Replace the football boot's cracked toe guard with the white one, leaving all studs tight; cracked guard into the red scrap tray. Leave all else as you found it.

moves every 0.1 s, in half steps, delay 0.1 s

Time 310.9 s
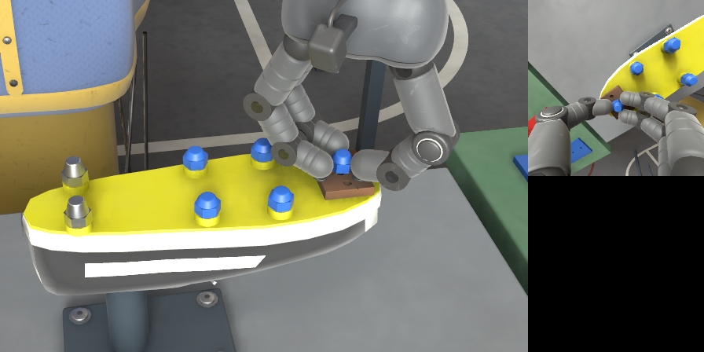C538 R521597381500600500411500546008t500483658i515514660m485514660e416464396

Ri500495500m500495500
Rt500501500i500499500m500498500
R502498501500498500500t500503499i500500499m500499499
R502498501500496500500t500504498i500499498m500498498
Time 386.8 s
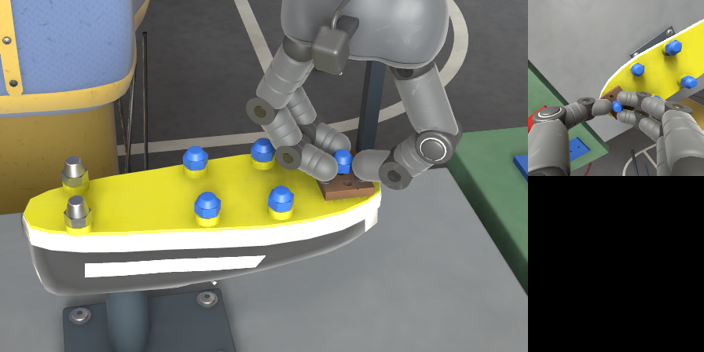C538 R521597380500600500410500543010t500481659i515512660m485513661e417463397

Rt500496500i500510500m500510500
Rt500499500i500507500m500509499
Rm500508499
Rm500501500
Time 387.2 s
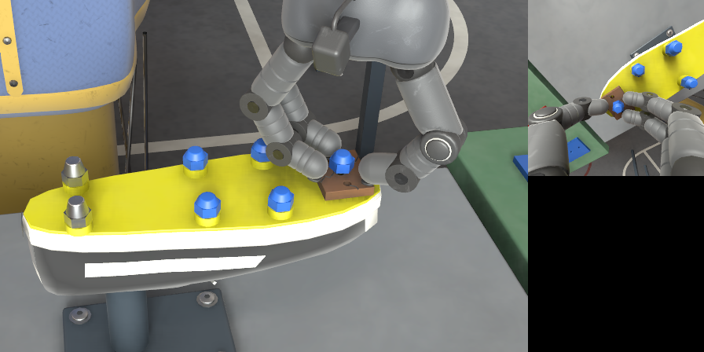C538 R521597380500600500410500543022t500478659i515520661m485523660e417463397

Rm500498500
hold
R499498504500502500500
R499498504500506500500t500504500i500495500m500496500
Rt500505500m500495500
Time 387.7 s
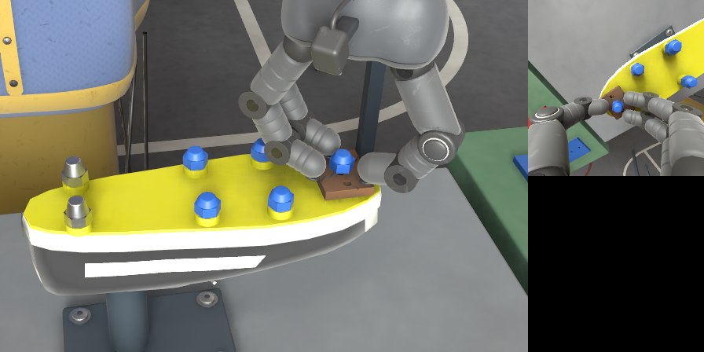C538 R520597381500600500411500545019t500479659i515520661m485520660e417464397

Ri500494500m500495500
Rt500504500i500494500m500495500
Rt500503500i500494500m500495500
Rt500503500i500494500m500495500
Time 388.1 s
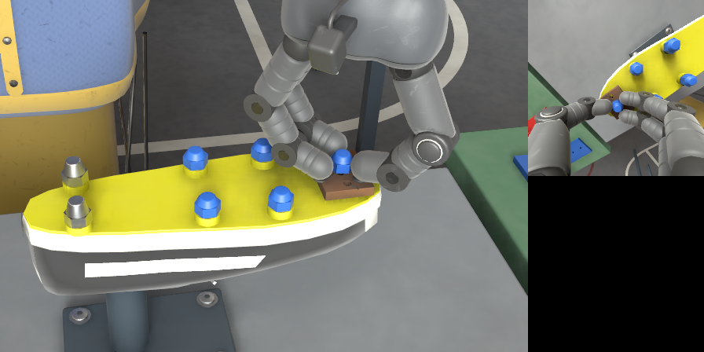C538 R520597381500600500411500546008t500483659i515513661m485515660e417464396

Rt500498500i500494500m500495500
R500498503i500500499m500495500
R500498503m500494499
R502498501498498499500t500503498i500498498m500499498
R502498501498496499500t500506498i500495498m500498498
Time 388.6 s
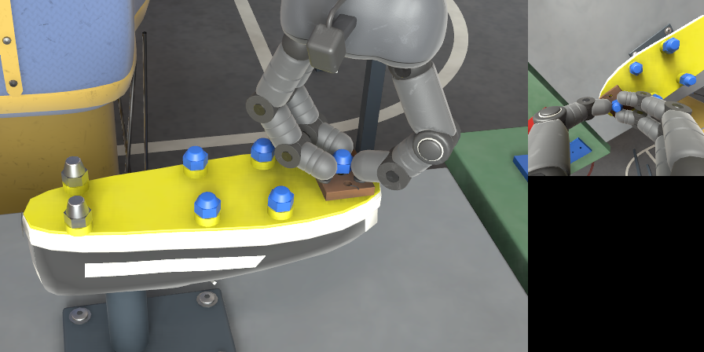C538 R520597381500600500411500545006t500482659i515511660m485510661e417464396

R502498501500496500500t500506498m500498498
Rt500502499i500499499m500500499
Rt500497500i500506500m500506500
Rt500494500i500510500m500509500
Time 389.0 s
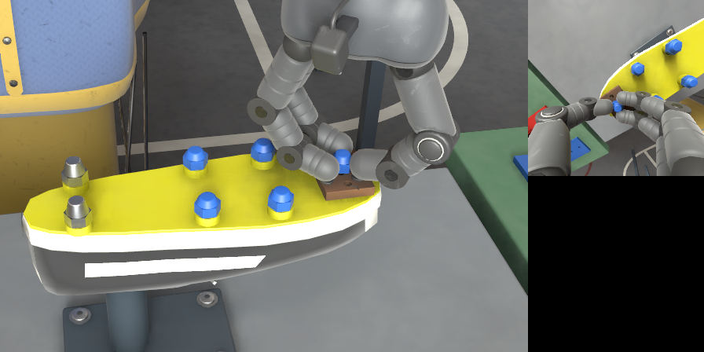C538 R521597381500600500410500543004t500484658i515511660m485511660e417463397

Rt500494500i500510500m500509500
hold
Ri500503500m500502500
hold
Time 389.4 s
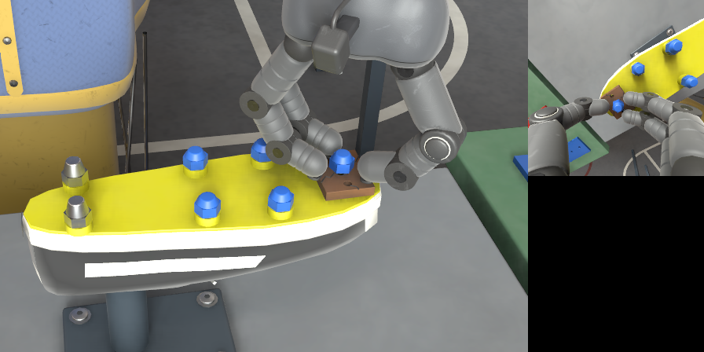C538 R521597381500600500410500543020t500478658i515521660m485521660e417463397

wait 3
R499496502500504500500t500505500i500496500m500496500
Rt500506500i500495500m500495500
R499498502i500495500m500495500
Rt500503500i500495500m500495500
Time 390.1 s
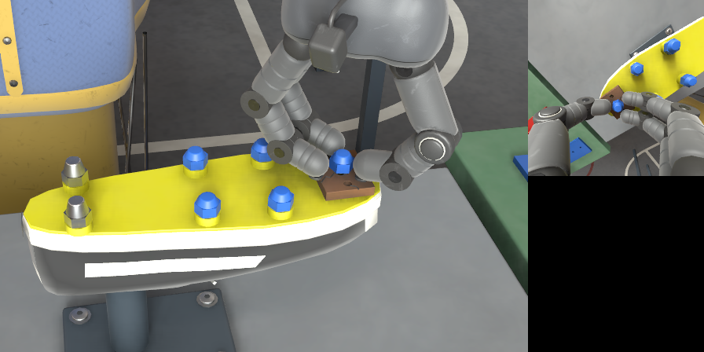C538 R520597381500600500411500545011t500483658i515517660m485516660e416464396

Rt500503500i500495500m500495500
Rt500498500i500495500m500495500
Ri500495500m500495500
Ri500495500m500494500
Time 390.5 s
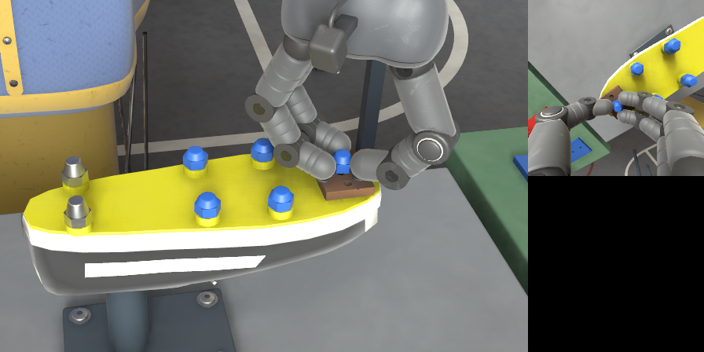C538 R520597381500600500411500545007t500482658i515511660m485512661e416464396

Rt500501500i500499499m500499499
R500498503500498500500t500503499i500499498m500499498
R502498501t500505498i500498498m500498497
R502498501500498500500t500504498m500497498
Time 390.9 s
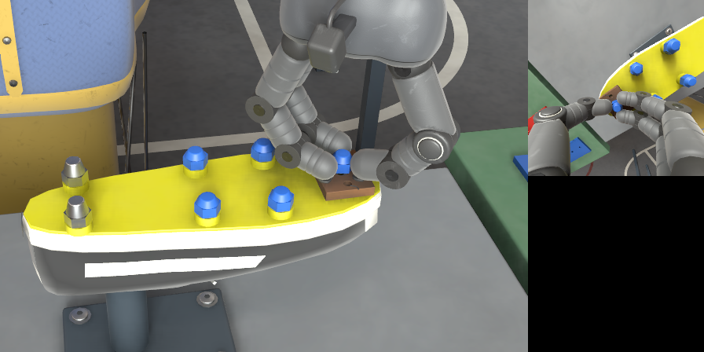C538 R520597381500600500410500544005t500483658i515510660m485511660e416464396

Rt500501500i500499500m500499500
R499496502500498500500t500497501i500501501m500501501
Rt500496501i500502501m500502501
Rt500495500i500504500m500504500
